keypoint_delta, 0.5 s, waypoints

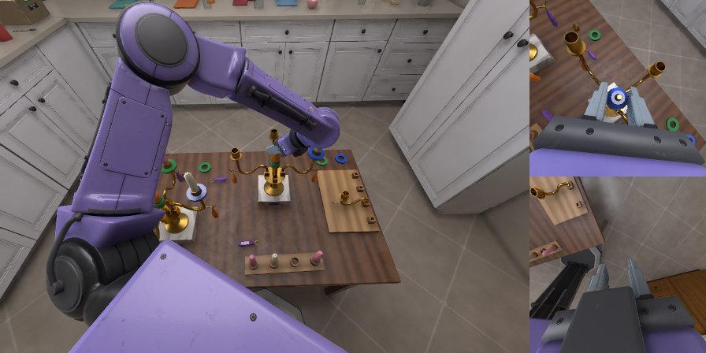R 541 339 170, 0 100 0, 100 0 -10, 35. L 34 471 453, -46 77 45, 70 0 72, 34. Base. Head 29 54. Camera 746, 0 81 58, 100 0 0

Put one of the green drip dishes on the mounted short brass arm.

R500500500 L503495496511500512489499489 B500500500 E499500
